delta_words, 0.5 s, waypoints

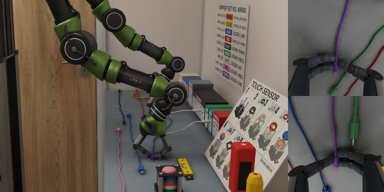R 36 531 1309, 0 100 0, 100 0 0, 5, tips 0 -12 125, 12 10 128, -12 11 128. L 82 530 1865, 0 100 0, -92 0 -40, 4, tips 0 11 125, 12 -10 128, -12 -11 128. Base. Camera 527, 0 23 97, 100 -1 0

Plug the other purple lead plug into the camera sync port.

R right 2 up 23 away 4 tipnear 1 ccw 3 tipright 10 close 5t500507496i500491497m500491498 L right 3 up 23 near 4 tipaway 2 cw 4 tipright 10 close 4t500492496i500508497m500509497
